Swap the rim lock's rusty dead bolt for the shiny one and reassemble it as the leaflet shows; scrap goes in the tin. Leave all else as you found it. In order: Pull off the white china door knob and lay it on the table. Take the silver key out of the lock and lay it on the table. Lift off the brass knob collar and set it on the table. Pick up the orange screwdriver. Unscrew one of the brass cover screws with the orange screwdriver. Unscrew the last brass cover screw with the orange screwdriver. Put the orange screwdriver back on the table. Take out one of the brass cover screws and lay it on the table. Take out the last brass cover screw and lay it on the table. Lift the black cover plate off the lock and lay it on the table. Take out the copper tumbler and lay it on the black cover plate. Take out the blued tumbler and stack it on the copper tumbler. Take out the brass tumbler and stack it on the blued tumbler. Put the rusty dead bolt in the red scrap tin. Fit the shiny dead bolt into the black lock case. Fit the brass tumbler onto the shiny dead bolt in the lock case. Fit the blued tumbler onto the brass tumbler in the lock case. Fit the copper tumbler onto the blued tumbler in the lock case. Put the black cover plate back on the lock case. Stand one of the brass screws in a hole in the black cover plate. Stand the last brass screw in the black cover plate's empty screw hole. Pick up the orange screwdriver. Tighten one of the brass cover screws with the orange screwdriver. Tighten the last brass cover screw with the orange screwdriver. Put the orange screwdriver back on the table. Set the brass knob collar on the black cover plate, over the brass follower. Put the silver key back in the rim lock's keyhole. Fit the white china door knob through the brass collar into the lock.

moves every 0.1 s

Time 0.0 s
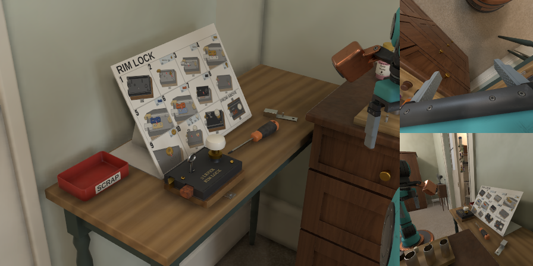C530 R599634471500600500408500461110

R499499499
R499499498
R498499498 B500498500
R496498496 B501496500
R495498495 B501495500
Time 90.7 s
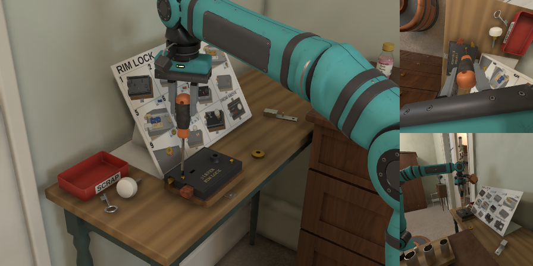C530 R492630493499600500405500532031

R503502497500572499500
R502503496500571500500
R502503496500571500500
R501502496500572500500
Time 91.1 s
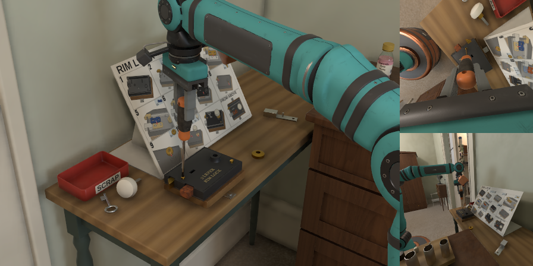C530 R493631492499600500458500591031

R500501496499572500500
R500501497499552500500
R501500499500509500500
R501500501500467500500
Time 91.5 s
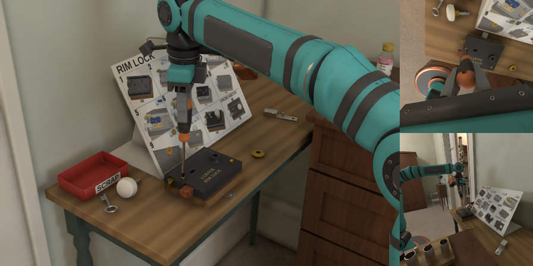C530 R492632491500600500516500599031

R501500502500441500500
R501500502500431500500
R500500502500428500500
R500500502500428500500
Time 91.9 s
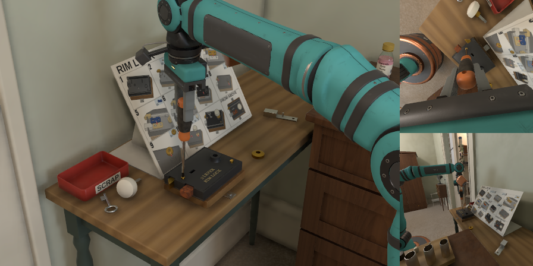C530 R492632492500600500449500586031

R499500502500427500500
R499500501500427501500
R499500501500427501500
R498500500500427501500
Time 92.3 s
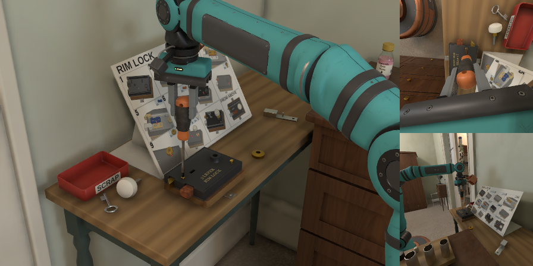C530 R492632493500600500403500522031

R498500500500427500500
R498500499500427500500
R498500499500427501500
R499500498500427501500
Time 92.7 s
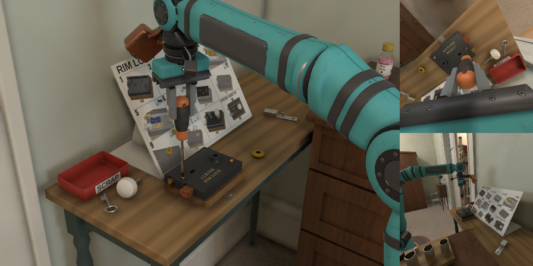C530 R491632493500600500417500444031

R499500498500427501500
R499500498500427500500
R499500497500427500500
R500500497500427500500
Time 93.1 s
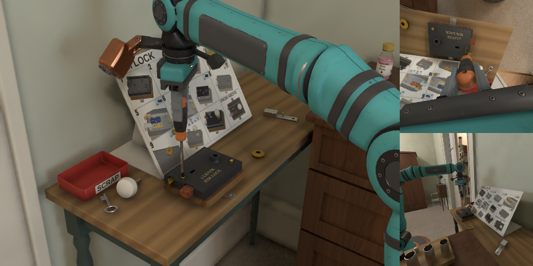C530 R490632492500600500483500401031

R500500497500427500500
R501500497499427500500
R501500497499427500500
R502500497500427500500
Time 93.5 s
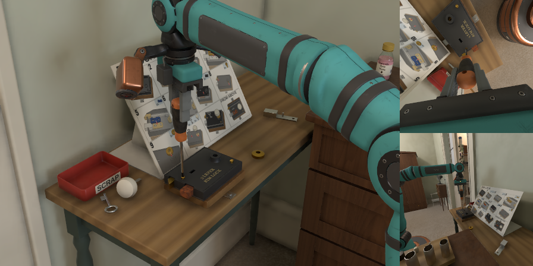C530 R490632491500600500552500415031

R503500497500426500500
R503500497500433500500
R502500498500454500500
R502500499
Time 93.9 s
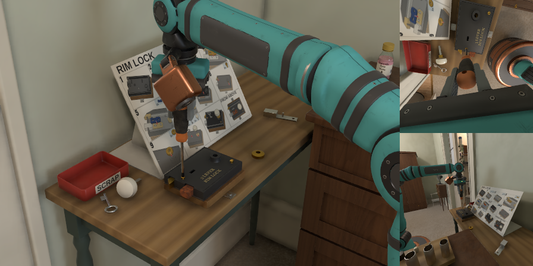C530 R491632490500600501598500481031

R501500499499490500500
hold
hold
R501500499
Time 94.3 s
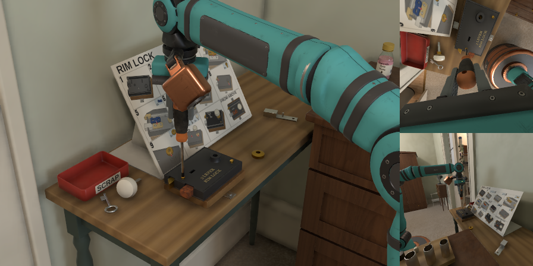C530 R491632490500600500599500489031

hold
R502498499500484501500
R503494499500462501500
R503493499500466501500
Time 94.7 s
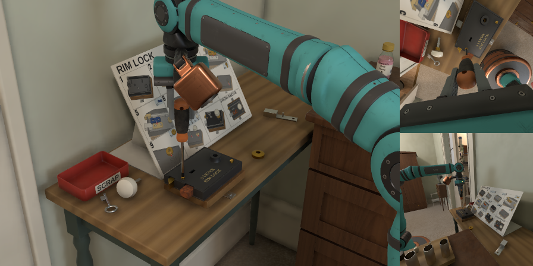C530 R491631490500600500599500512031

R501493499500500500500
R499495499500537500500
R498497500500560500500
R498498501500568500500
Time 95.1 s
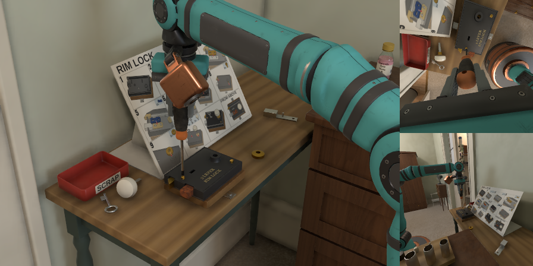C530 R491630490500600500597500476031

R499498502500571500500
R499499502500572501500
R500499502500572501500
R500499502500572501500
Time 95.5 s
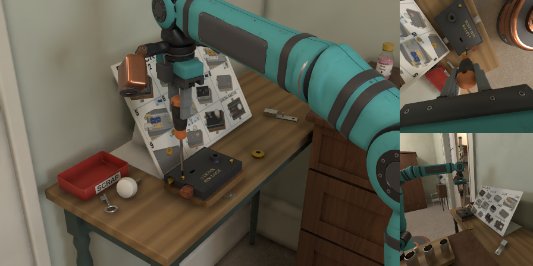C530 R490630491500600500549500413031

R501498502500572500500
R501499503500572500500
R502499502501572500500
R503499502501572500500
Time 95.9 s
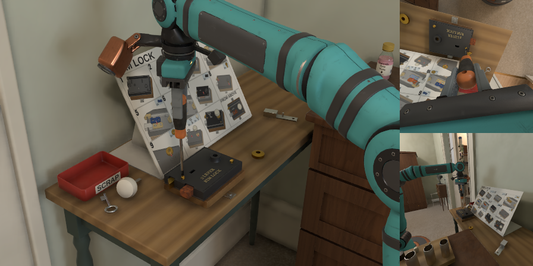C530 R490630492500600500470500405031

R504498501501572500500
R504498501500572500500
R504498501500572500500
R504499500500572500500
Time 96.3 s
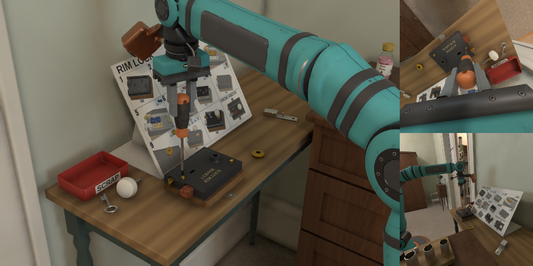C530 R491630493500600499410499456031

R504499499500572500500
R504498498500571499500
R503498498500571499500
R503499497500572499500
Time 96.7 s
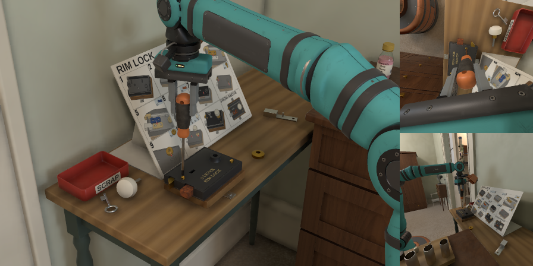C530 R492630493500600500406500535031

R503501497500572500500
R503503496500572500500
R502503496500572500500
R501503496500572499500
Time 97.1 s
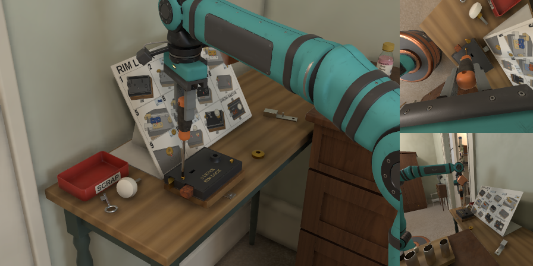C530 R493631492499600500452499588031

R500502496499572499500
R500501497499561500500
R501500499499522500500
R501500500500479500500
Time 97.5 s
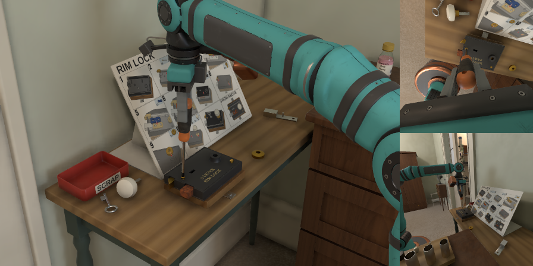C530 R492632491500600500514500599031

R501500501500447500500
R501500502500434500500
R501500502500429500500
R500500502500428500500
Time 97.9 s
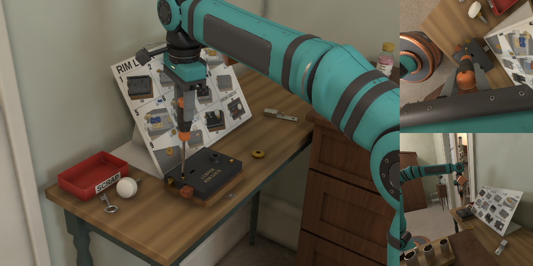C530 R492632492500600500446500584031

R500500502500427500500
R499500501500427500500
R499500501500427500500
R498500500500427501500
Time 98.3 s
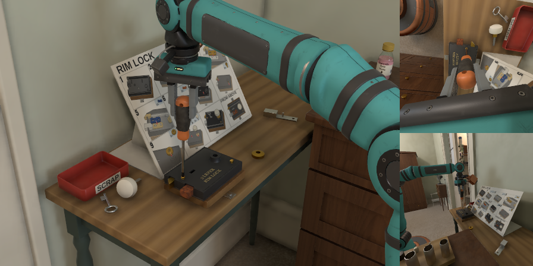C530 R492632493500600500404500528031

R498500500500427501500
R498500500500427500500
R498500499500427500500
R498500499500427500500
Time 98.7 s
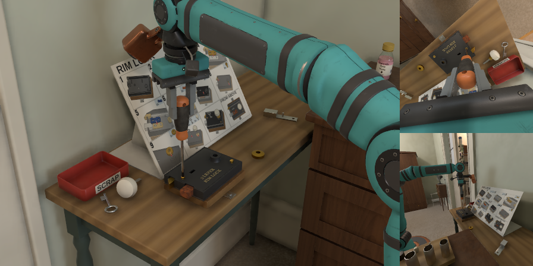C530 R491632493500600500419500441031

R499500498500427501500
R499500498500427501500
R499500497500427501500
R499500497500427500500
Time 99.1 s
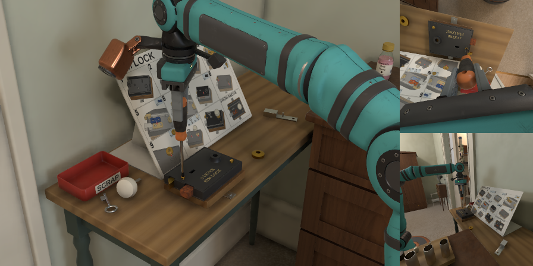C530 R490632492500600500487500401031

R500500497500426500500
R501500497499427500500
R502500497499427500500
R502500497500427500500
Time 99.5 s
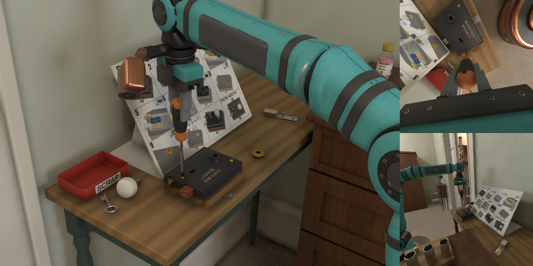C530 R490631491500600500564500423031

R503500497500427500500
R503500497500429500500
R502500498500447500500
R502500499500469500500
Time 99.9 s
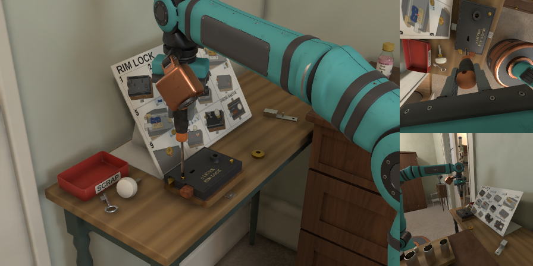C530 R491631490500600500599500483031

R501500499
hold
hold
hold
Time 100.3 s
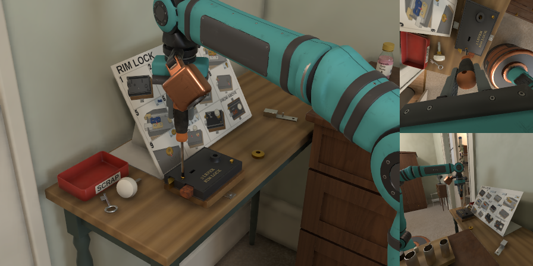C530 R491631490500600500599500489031

R502497499500477500500
R503493499500457500500
R502493499500473501500
R501493499500511501500
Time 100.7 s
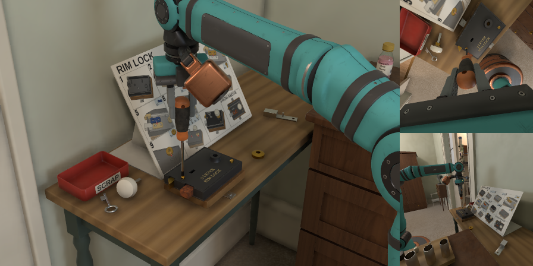C530 R491631490500600500598500519031

R499496500500547500500
R498498501500564500500
R498498501500570500500
R499498501500571501500
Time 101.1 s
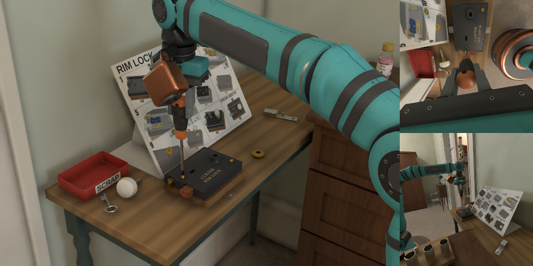C530 R490630491500600500587500451031

R499498502500572501500
R500499502500572501500
R500499503500572500500
R501499502500572500500
